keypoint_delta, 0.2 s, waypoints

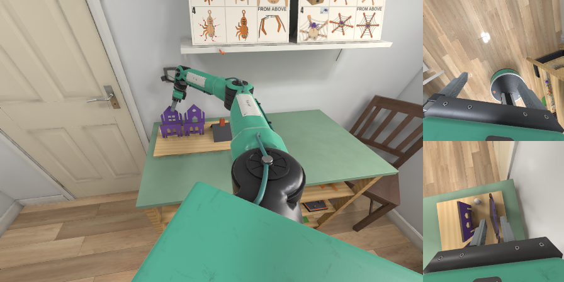R -225 466 820, -42 91 -6, -13 1 99, 30. L -639 299 -158, 0 100 0, 43 0 90, 110. Base. Head -64 41. Camera 620, 0 66 75, 100 0 0

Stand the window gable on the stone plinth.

R489524498 L500500500500500500500500500 B500500500
